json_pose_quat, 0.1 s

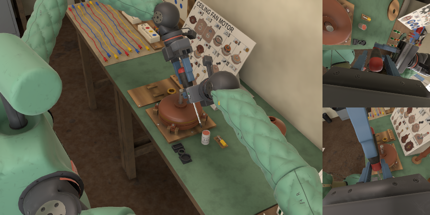R 580 40 216, 1 77 -64, 100 -2 -1, 27. L 579 72 254, 1 -64 -77, 5 -76 64, 50. Camera 59 -757 963, 35 68 -65, 89 -46 -1
{"right": {"position": [0.580, 0.040, 0.216], "rotation": [0.297, -0.649, -0.633, -0.300], "gripper": 0.027}, "left": {"position": [0.579, 0.072, 0.254], "rotation": [0.342, 0.939, 0.027, -0.003], "gripper": 0.050}}

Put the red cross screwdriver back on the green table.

{"right": {"position": [0.579, 0.041, 0.216], "rotation": [0.297, -0.648, -0.633, -0.301], "gripper": 0.001}, "left": {"position": [0.579, 0.089, 0.273], "rotation": [0.342, 0.939, 0.026, -0.003]}}
